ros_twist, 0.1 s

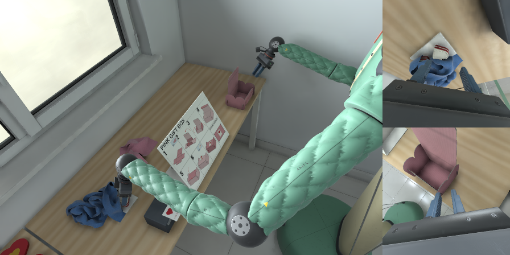R 675 -407 890, 38 43 -82, 75 -66 0, 24. L 858 630 852, 25 22 -94, -68 74 -1, 70. Base. Camera 230 906 1802, 43 -56 -70, -85 -53 -10

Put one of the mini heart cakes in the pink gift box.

right_twist: {linear: {x: 0.000, y: 0.000, z: 0.000}, angular: {x: 0.00, y: 0.00, z: 0.00}}
right_gripper: {position: 0.024}
left_twist: {linear: {x: 0.058, y: 0.014, z: -0.017}, angular: {x: 0.05, y: -0.01, z: -0.07}}
left_gripper: {position: 0.070}
cmd_vel: {linear: {x: 0.000, y: 0.000}, angular: {z: 0.00}}
